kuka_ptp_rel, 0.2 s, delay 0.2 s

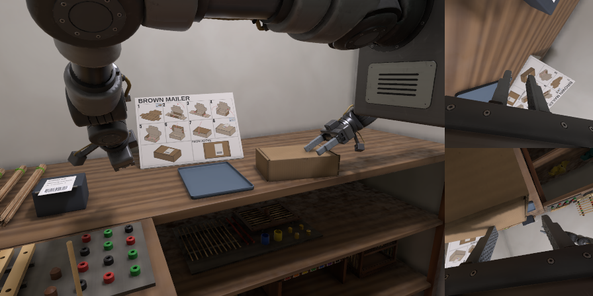R joints 62 37 -99 116 -14 -11 70, 430 3 95, 14 86 -50, -96 24 13, 75. L joints 63 97 -98 104 -2 1 9, 471 603 151, 80 -14 -59, 60 16 78, 26. Torso joints 763. Base. Camera -283 647 362, 88 -39 -26, -41 -91 -4

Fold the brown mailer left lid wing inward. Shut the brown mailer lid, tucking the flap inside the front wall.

R: PTP_REL {A1 -0.21, A2 0.08, A3 0.09, A4 -0.19, A5 0.30, A6 0.35, A7 -0.11}
R: GRIP(75.0)
L: PTP_REL {A1 -2.32, A2 -1.19, A3 -4.74, A4 -6.07, A5 12.42, A6 -0.54, A7 -0.17}
